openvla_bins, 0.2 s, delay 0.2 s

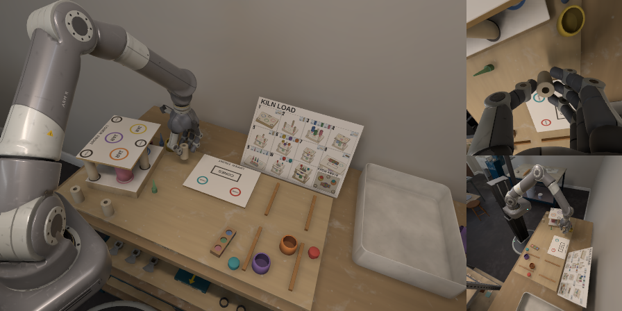R -193 -33 1147, -8 73 68, 58 -52 63, 29, tips 0 -25 176, 30 19 177, 0 27 179, -30 19 177. Base. Camera 1711, 8 -74 -67

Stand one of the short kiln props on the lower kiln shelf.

108 106 99 131 106 105 22 128 131 126 128 127 127 128 127 127 128 127 127 128 128 128
